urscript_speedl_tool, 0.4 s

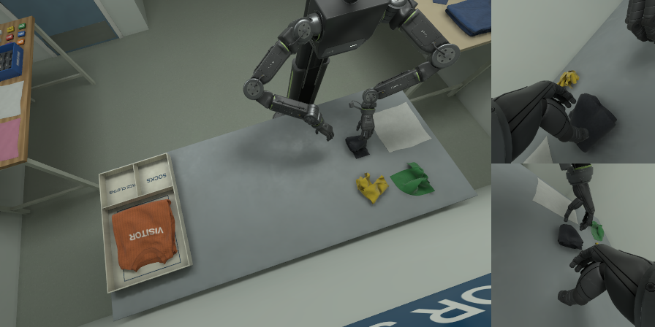R 342 1086 567, 0 100 0, 96 0 -30, 46, tips 13 11 104, 18 69 106, 3 68 105, -10 69 102, -23 71 92. L 538 1099 568, 0 99 -15, -3 15 99, 49, tips 12 -9 105, 17 -70 105, 3 -71 105, -11 -71 102, -24 -73 92. Base. Camera 1187, -6 93 35, 100 7 0

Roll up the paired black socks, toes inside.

speedl(in_tool([0.000, 0.000, 0.000, 0.00, 0.00, 0.00]), a=5) # right
rq_move(110) # right
set_thumb([0.000, 0.000, 0.000]) # right
set_index([0.000, 0.000, 0.000]) # right
set_middle([0.000, 0.000, 0.000]) # right
set_ring([0.000, 0.000, 0.000]) # right
set_little([0.000, 0.000, 0.000]) # right
speedl(in_tool([0.005, 0.030, 0.057, 0.35, 0.03, 0.17]), a=5) # left
rq_move(98) # left
set_thumb([0.000, 0.000, 0.000]) # left
set_index([0.000, 0.000, 0.000]) # left
set_middle([0.000, 0.000, 0.000]) # left
set_ring([0.000, 0.000, 0.000]) # left
set_little([0.000, 0.000, 0.000]) # left
set_base([0.000, 0.000, 0.000])
